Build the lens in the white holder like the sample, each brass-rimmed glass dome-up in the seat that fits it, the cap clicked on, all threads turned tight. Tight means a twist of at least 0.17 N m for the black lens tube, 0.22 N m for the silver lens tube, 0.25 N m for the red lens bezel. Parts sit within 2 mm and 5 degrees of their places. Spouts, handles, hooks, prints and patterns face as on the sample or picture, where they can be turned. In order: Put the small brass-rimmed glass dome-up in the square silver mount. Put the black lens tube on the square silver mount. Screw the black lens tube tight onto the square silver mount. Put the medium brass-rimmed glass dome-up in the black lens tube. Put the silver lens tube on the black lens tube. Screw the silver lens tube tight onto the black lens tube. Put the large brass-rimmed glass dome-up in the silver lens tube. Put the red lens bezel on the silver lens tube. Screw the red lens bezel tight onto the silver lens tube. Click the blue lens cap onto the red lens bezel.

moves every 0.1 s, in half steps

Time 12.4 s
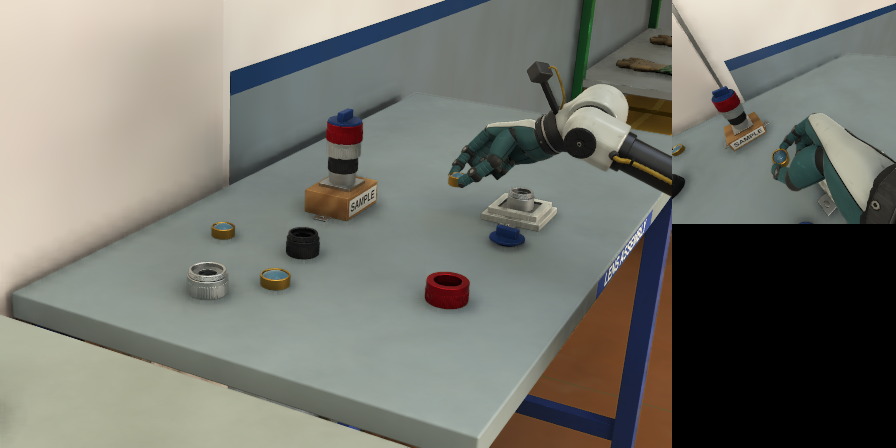C521 R555625626428567484478500597012t515528624i516566625m506545563r490541557l478541551e661616567

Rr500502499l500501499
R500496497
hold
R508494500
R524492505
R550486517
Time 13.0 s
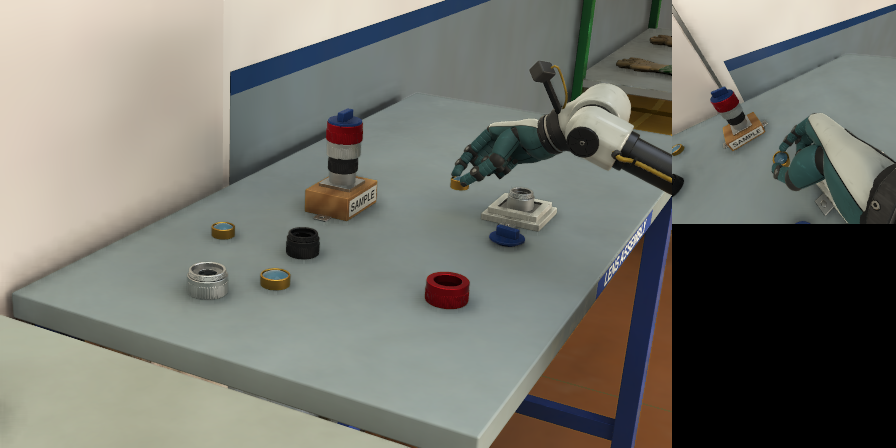C521 R557625626428567483478500597002t516535622i517559623m506545563r490543556l478542551e663617568

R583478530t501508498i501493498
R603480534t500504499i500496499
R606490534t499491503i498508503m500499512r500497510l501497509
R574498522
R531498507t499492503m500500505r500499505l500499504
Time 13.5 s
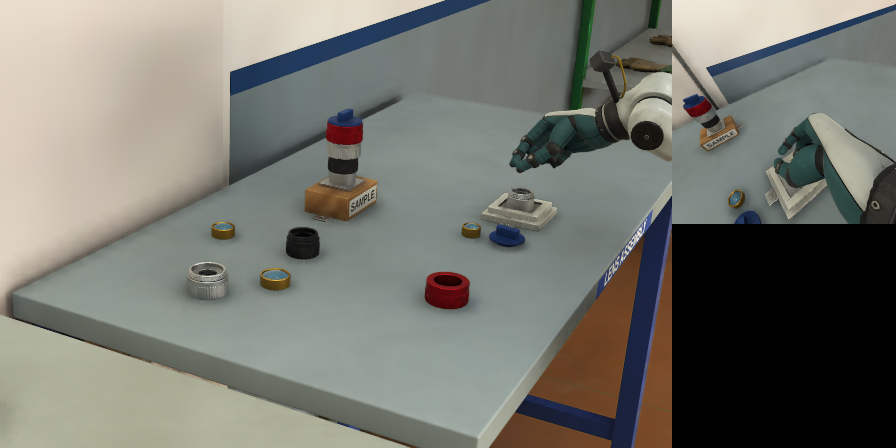C521 R580622635428567483478500597002t515534623i516560625m506543572r490540564l479539558e687618581

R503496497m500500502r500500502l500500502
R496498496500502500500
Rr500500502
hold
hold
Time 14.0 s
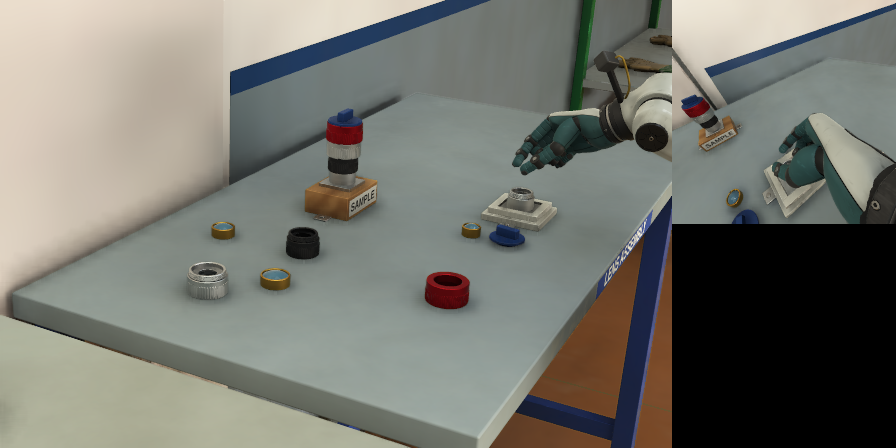C521 R580622634427567484478500598006t515531625i516562625m507543574r490540566l479539560e688618581

B501503499
B505513497
B511527493
B517540489
B521548487
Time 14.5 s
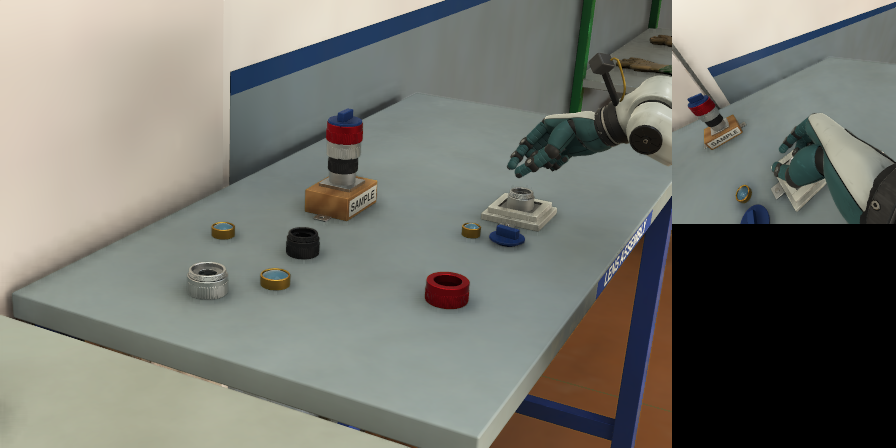C521 R576622629427566485480500598006t515531625i516562625m507543574r490540566l479539560e681618572

B523552486
B522551486
B519543488
B514531492
B507516496
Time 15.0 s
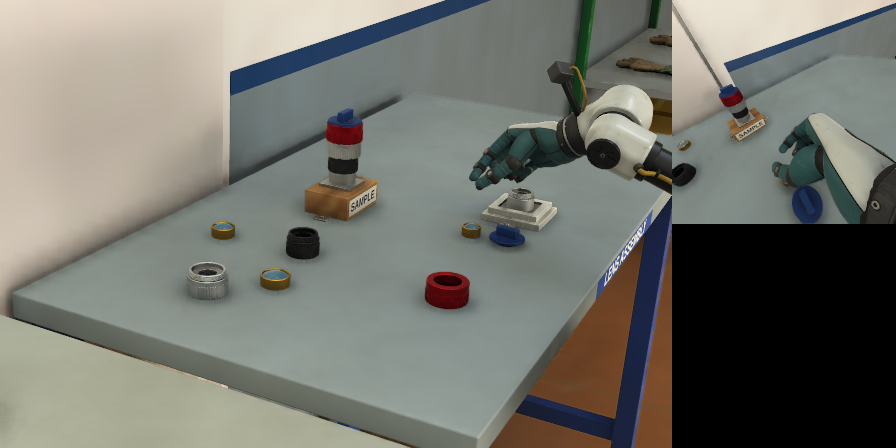C521 R560622614427567489485500599006t515531625i516562625m507543574r490540566l479539560e665618555

hold
hold
hold
hold
hold
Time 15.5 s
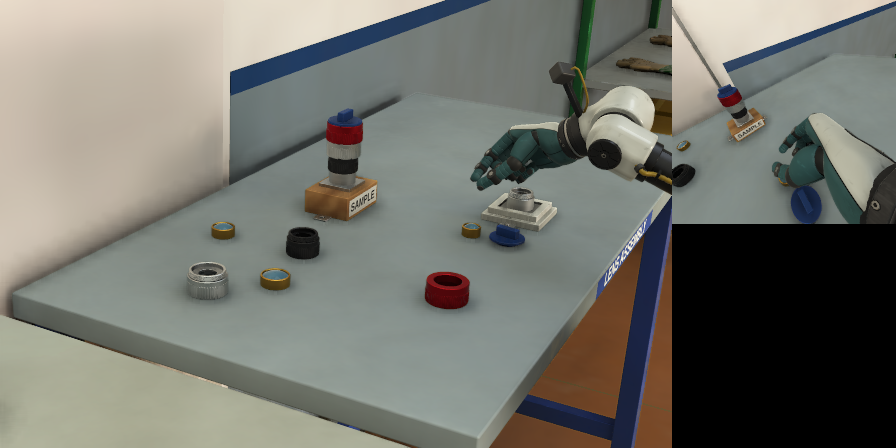C521 R562622615426567489485500599006t515531625i516562625m507543574r490540566l479539560e665618554

hold
hold
hold
hold
hold
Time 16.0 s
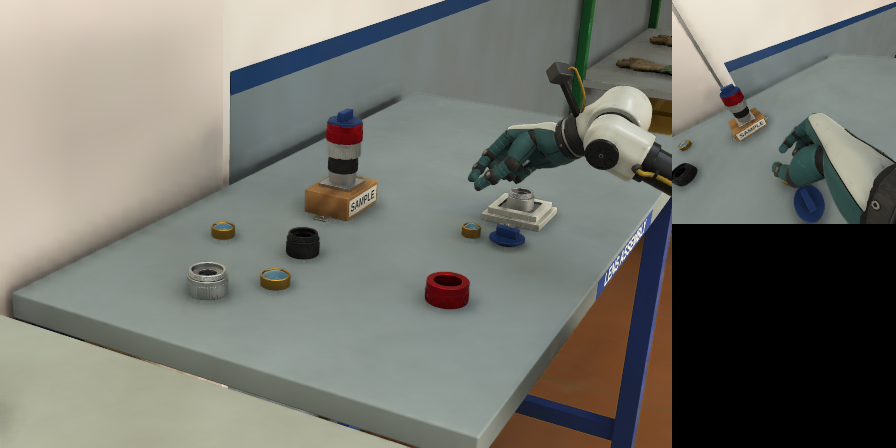C521 R561622614426567489485500599006t515531625i516562625m507543574r490540566l479539560e664618554

R502504496502500493500t500493500i499508501
R504510496502500485500t500487500i499514501
R506518497503502473500i500512500
R507524499506504462500
R507526499506502459500
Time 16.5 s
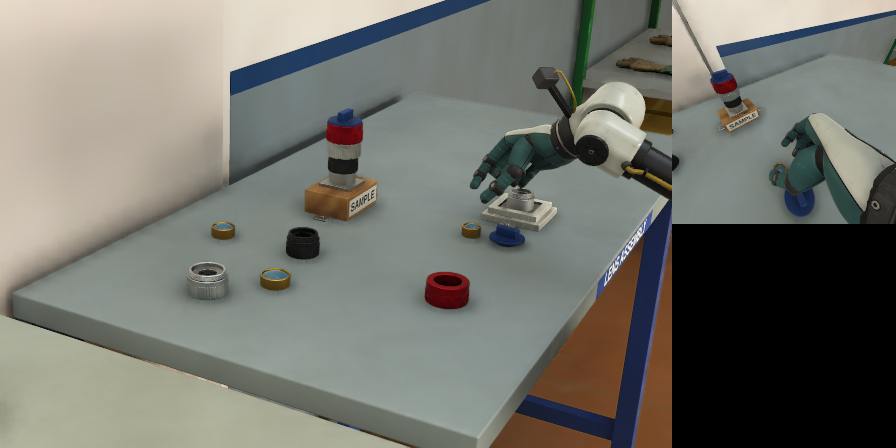C521 R563627614439579491486500599025t515519625i515575625m507543574r490540566l479539560e658618552

R506524497506502462500
R504518499503502473500
R503510497502502485500
R504502499
hold
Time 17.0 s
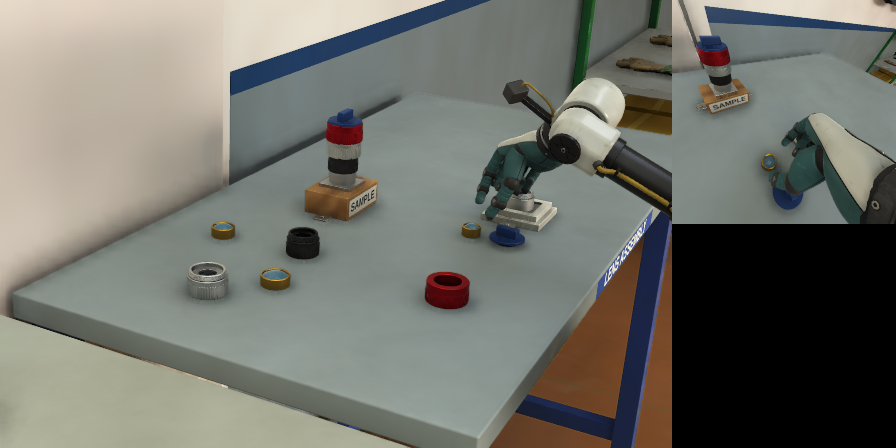C521 R564632614456590495487500599026t515518625i515576625m507543574r490540566l479539560e650618549

hold
hold
R490502495
R481508493
R476520495
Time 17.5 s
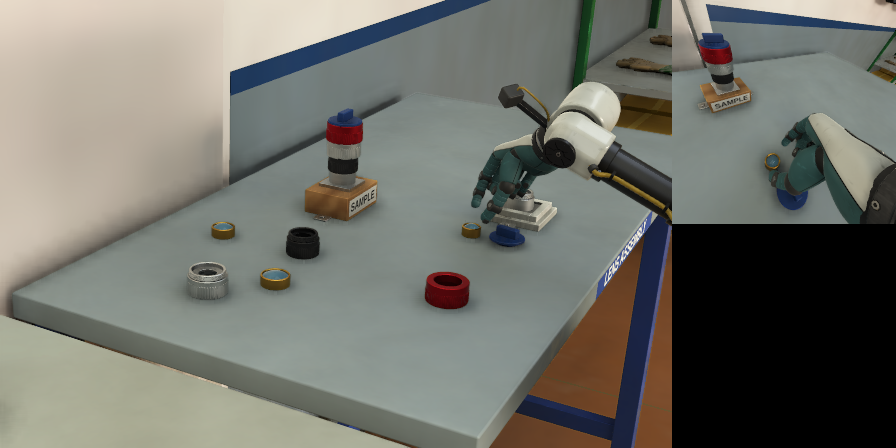C521 R563633614456590495487500599026t515518625i515576625m507543574r490540566l479539560e649618548

R480530496
R489530497
R497522497500500500500
R501512499
R501506499
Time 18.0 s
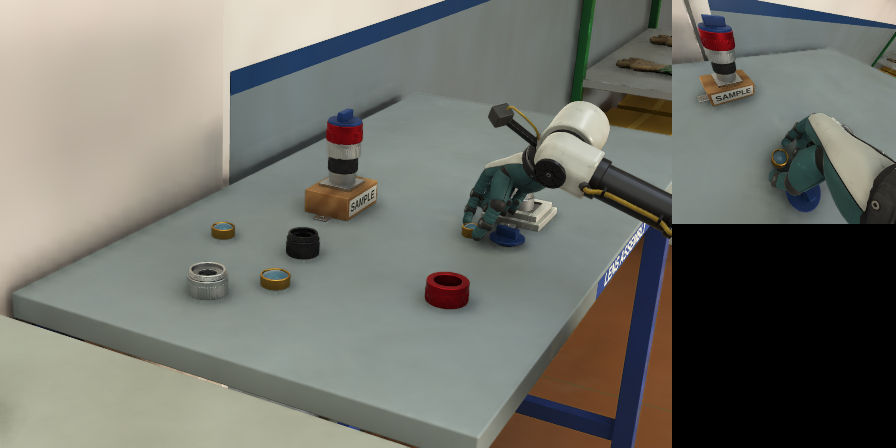C521 R560640614456590494487500599026t515518625i515576625m506543574r490540566l479539560e648618546

hold
hold
hold
Rt500513500i500488500
hold
Rt500505500
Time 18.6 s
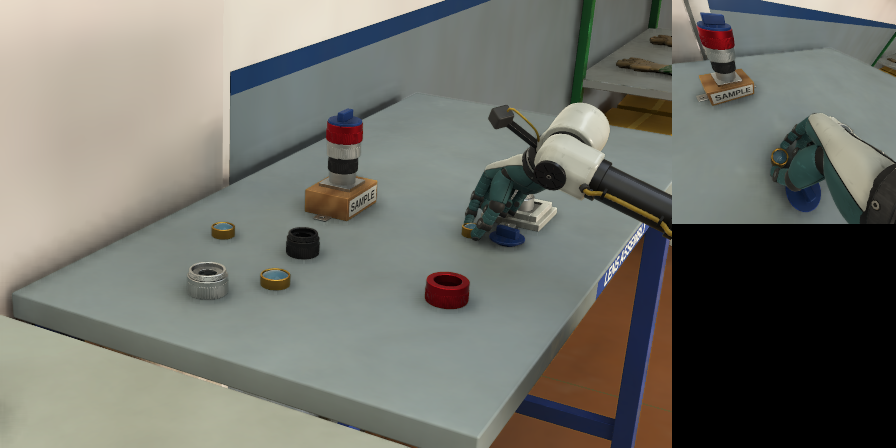C521 R560640614456590494487500599013t515527625i515568626m507543574r490540566l479539560e648618546

Rt501505499i501495499r500500499
Rt501511497i501490497m500500497r500500497l501501498
Rt502516495i502487496
R500492497t501515496m500500497r500500497l501500497
R500484497t501515496i502486496m500500497r500500497l500500497
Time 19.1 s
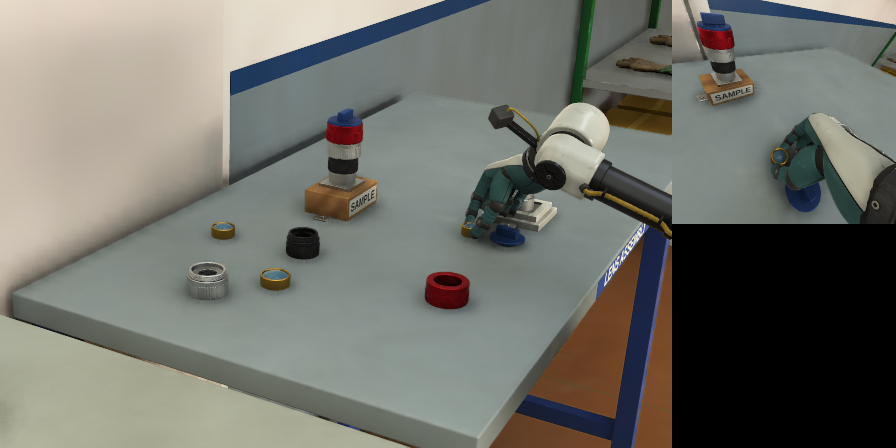C521 R560640614456590494487500599011t515529624i516566625m507543571r490540563l479539557e648618546

R500468500500502500500m500500497r500500497
R503448503500504500500m500500497r500500497l500500498
R518440514500518500500m500500497r500500497l500501498
R538448533501536499500
R553460547500548500500m500500497r500501498l500501498
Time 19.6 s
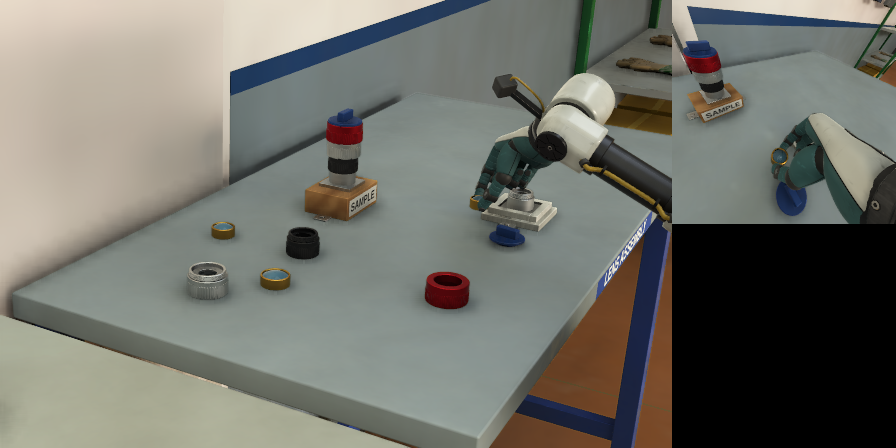C521 R564629618456590500501500600011t515529624i515566625m507543566r490540559l479540553e646617549

R558472553500550500500
R550482546500540500500
R534488531501526499500m500501499r499501499l500501499
R516492515501512499500
hold
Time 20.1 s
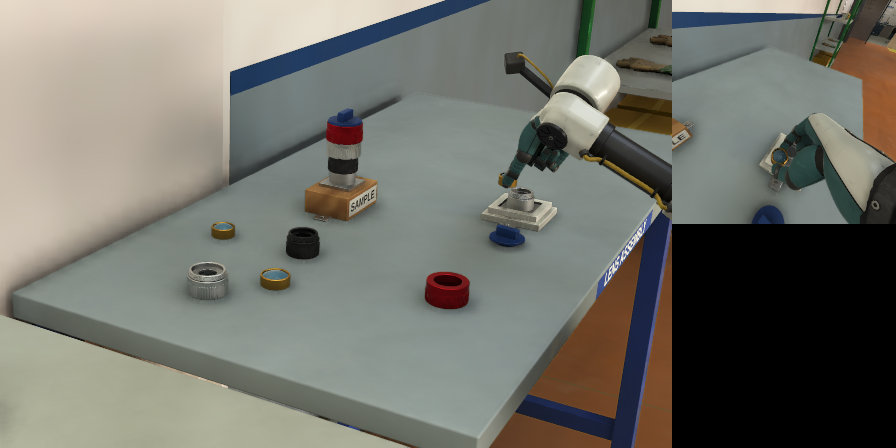C521 R575625629458590514530500595011t515529624i515566625m507544564r490542557l478542552e647616556

R501496499m500501499r500501499
hold
hold
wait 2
R499498496
hold
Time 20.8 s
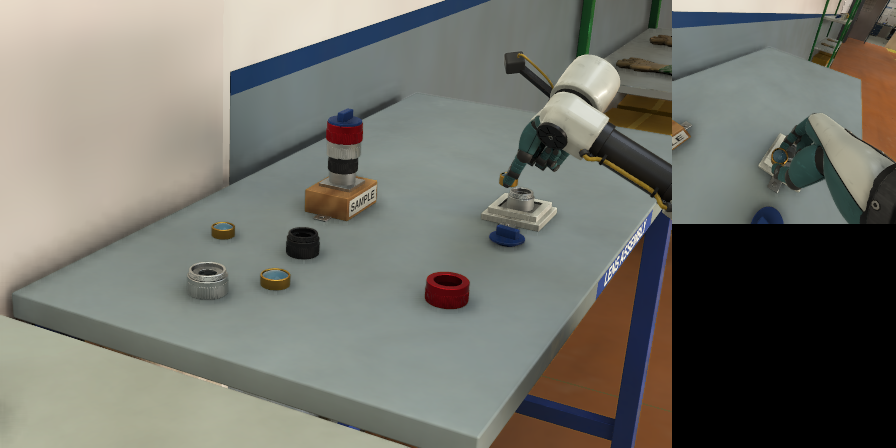C521 R575625629458590514530500595012t515529624i515566625m507545563r490542556l478542551e648616556

hold
hold
R508490506
R519482515
R530480527
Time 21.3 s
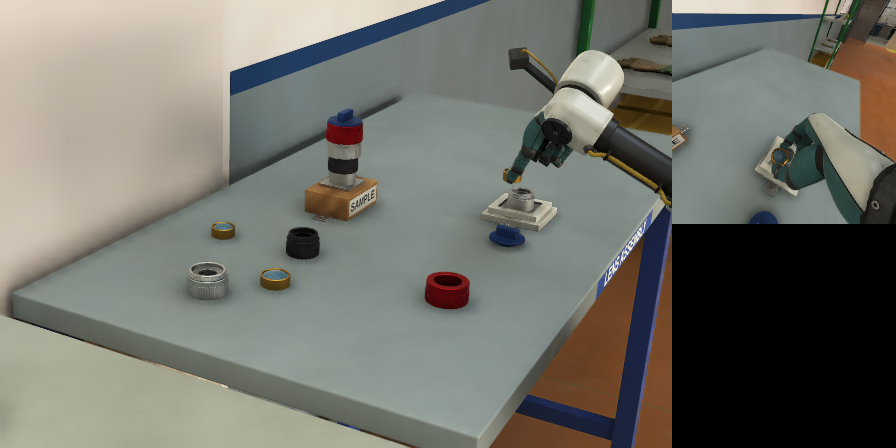C521 R577623631458590514530500595012t515529624i515566625m507545563r490542556l478542551e649616558

R535488530
R524508521499502499500
R511520506
R500520497
R499510496
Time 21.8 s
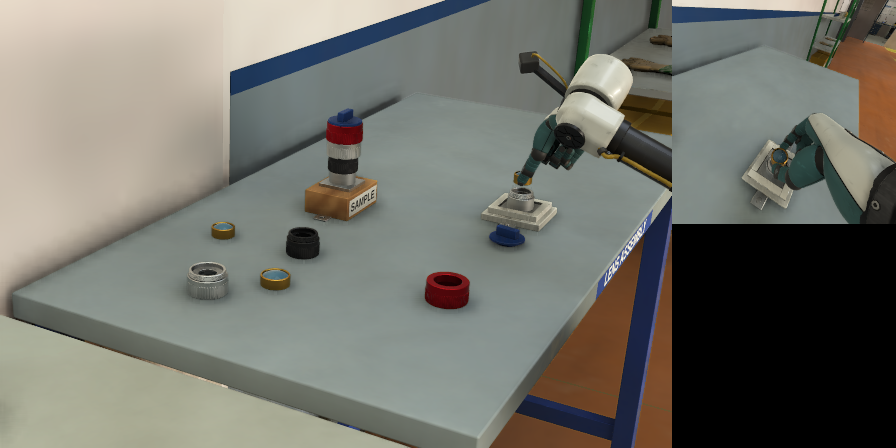C521 R581627635459590513531500595012t515529624i515566625m507545563r490542556l478542551e656614563

hold
hold
hold
hold
R499500499
R499502499
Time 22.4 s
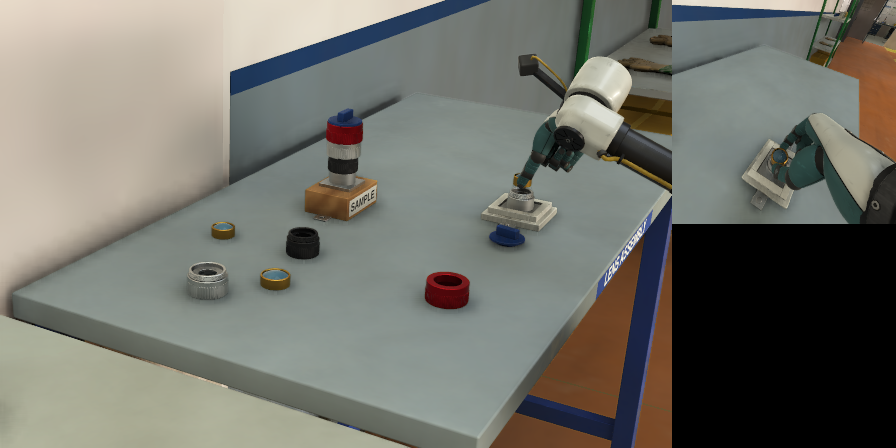C521 R581627635459590513531500595012t515529624i515566625m507545563r490542556l478542551e656615563

R501506499
R501508499
R500510497
R500508497
R500506497
